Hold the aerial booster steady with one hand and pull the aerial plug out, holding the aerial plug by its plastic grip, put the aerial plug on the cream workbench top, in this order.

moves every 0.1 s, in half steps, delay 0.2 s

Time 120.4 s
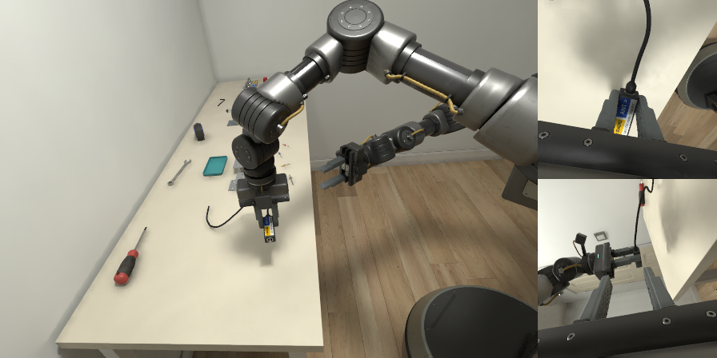C535 R522619413415500447500600500045e638618479 L488625385499600500599501515024e541530408

L556480590500446498500e568468539
L556484592500448500500e568476539
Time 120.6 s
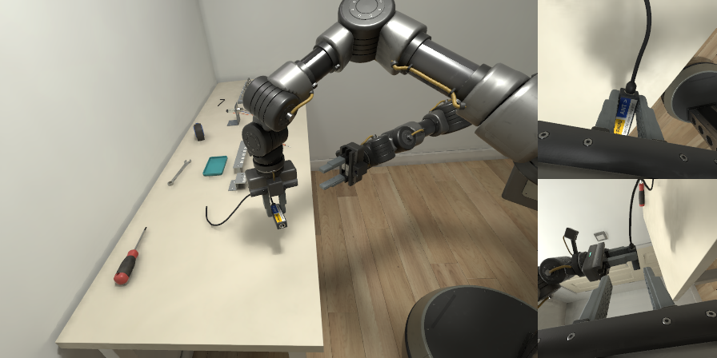C535 R522619413415500447500600500045e638618479 L494623394500600500594500533024e548527411

L555488586500454500500
L547492576500462500500
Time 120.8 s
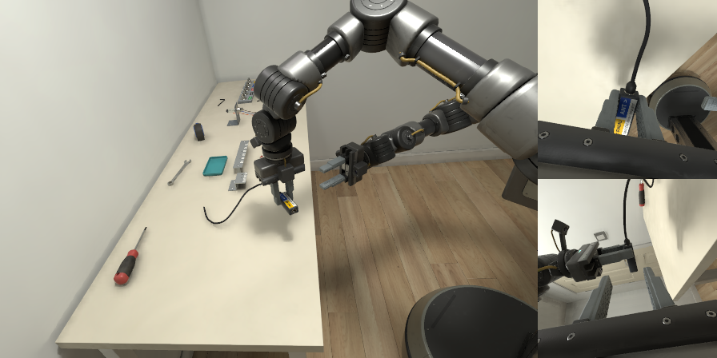C535 R522619413415500447500600500045e638617479 L499622402500600500587500549024e554524415

L536496557500474500500
L526498541502482500500
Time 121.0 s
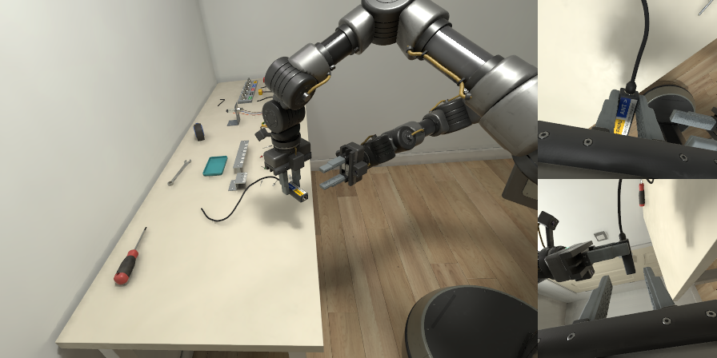C535 R522619413415500447500600500045e638618479 L504621410500600500580500560024e560523418

L515498523
hold
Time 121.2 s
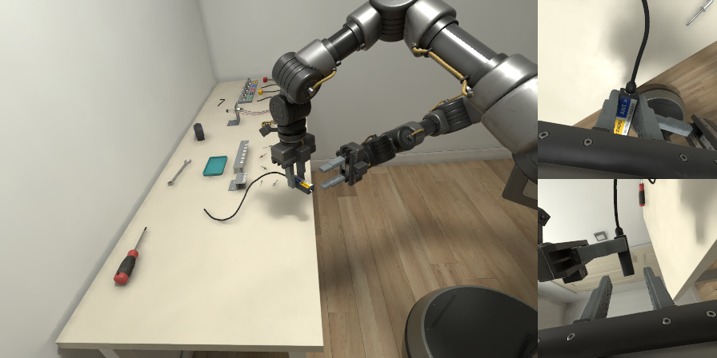C535 R522619413415500447500600500045e638618479 L507621414500600500576500565024e563523419

hold
hold
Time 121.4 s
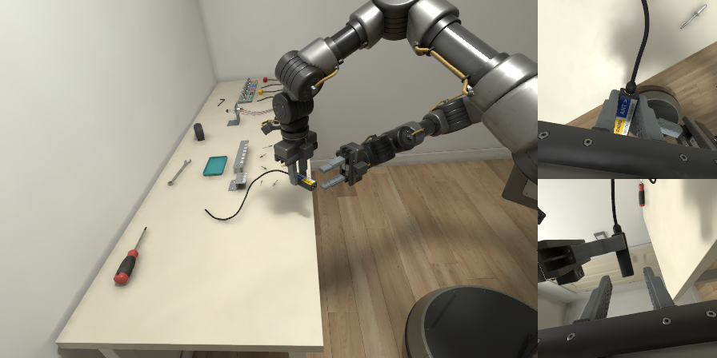C535 R522619413415500447500600500045e638618479 L507621416500600500575500567024e564523420

R486500491500500500497
R473498481500500500491
R459498470
